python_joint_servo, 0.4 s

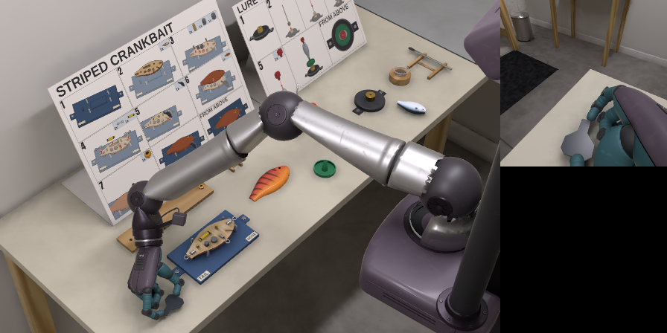R joints -6 87 42 52 1 67 -68, 475 344 11, -54 -7 -84, -13 99 0, 30, tips 16 16 108, 16 76 108, 6 45 63, -10 41 57, -22 41 51. Torso joints 788. Base. Camera -216 1012 1408, 41 -57 -71, -80 -59 1
arm.servo_j([-0.108, 1.515, 0.731, 0.914, 0.012, 1.161, -1.191])
arm.gripper.move(0.030)
arm.move_thumb(0.016, 0.016, 0.108)
arm.move_index(0.016, 0.076, 0.108)
arm.move_middle(0.006, 0.045, 0.063)
arm.move_ring(-0.010, 0.041, 0.057)
arm.move_little(-0.022, 0.041, 0.051)
torso.move(0.788)
base.move(0.000, 0.000, 0.000)

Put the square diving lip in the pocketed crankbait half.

arm.servo_j([0.114, 1.183, 0.750, 1.556, 0.011, 0.520, -1.182])
arm.gripper.move(0.015)
arm.move_thumb(0.016, 0.024, 0.106)
arm.move_index(0.017, 0.069, 0.105)
arm.move_middle(0.006, 0.045, 0.062)
arm.move_ring(-0.011, 0.042, 0.057)
arm.move_little(-0.022, 0.042, 0.050)
